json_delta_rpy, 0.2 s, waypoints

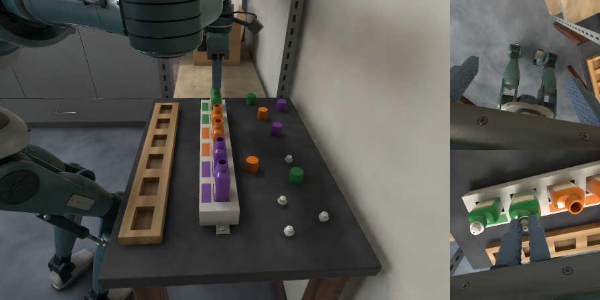R 324 -419 145, -1 0 -100, -79 -62 1, 10. L 398 124 439, 0 0 -100, 0 -100 0, 110. Base. Camera -197 -791 420, 67 44 -60, 56 -83 3

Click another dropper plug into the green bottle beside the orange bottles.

{"right": {"position": {"x": -0.1, "y": 0.2, "z": -12.8}, "rotation": {"roll": 0.2, "pitch": -0.4, "yaw": 0.0}, "grip": 0.06}, "left": {"position": {"x": -0.2, "y": 0.2, "z": -0.3}}, "base": {"forward": -0.1, "left": 0.3, "turn_left": 0.0}}
